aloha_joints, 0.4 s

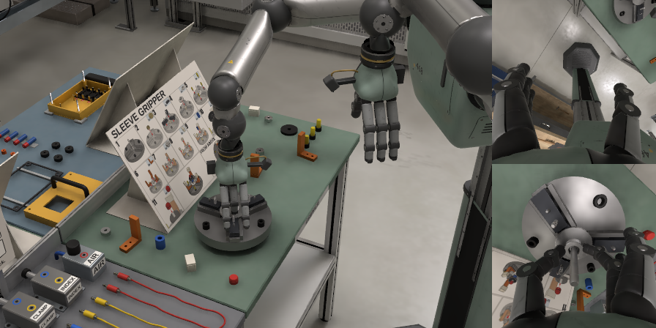R joints 82 25 -103 86 -73 -6 63, 537 -127 88, -1 1 -100, 4 100 1, 24, tips 0 -22 145, 23 81 144, 0 20 146, -23 78 145. L joints 134 38 -87 140 -80 45 -73, 311 130 439, 0 0 -100, 0 -100 0, 126, tips 0 76 145, 23 -74 147, 0 -74 147, -23 -74 147. Torso joints 872. Base. Camera 713 1118 1119, -13 -80 -59, -99 17 -1
[2.334, 0.670, -1.521, 2.448, -1.401, 0.779, -1.277, 1.00, 0.000, 0.076, 0.145, 0.023, -0.074, 0.147, 0.000, -0.074, 0.147, -0.023, -0.074, 0.147, 1.426, 0.443, -1.789, 1.501, -1.281, -0.098, 1.097, 0.19, 0.000, -0.022, 0.145, 0.023, 0.081, 0.144, 0.000, 0.020, 0.146, -0.023, 0.078, 0.145, 0.872, 0.000, 0.000, 0.000]

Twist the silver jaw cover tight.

[2.334, 0.670, -1.521, 2.448, -1.401, 0.779, -1.277, 1.00, 0.000, 0.076, 0.145, 0.023, -0.074, 0.147, 0.000, -0.074, 0.147, -0.023, -0.074, 0.147, 1.424, 0.444, -1.786, 1.510, -1.283, -0.108, 1.127, 0.19, 0.000, -0.023, 0.145, 0.023, 0.082, 0.143, 0.000, 0.021, 0.147, -0.023, 0.078, 0.145, 0.872, 0.000, 0.000, 0.000]
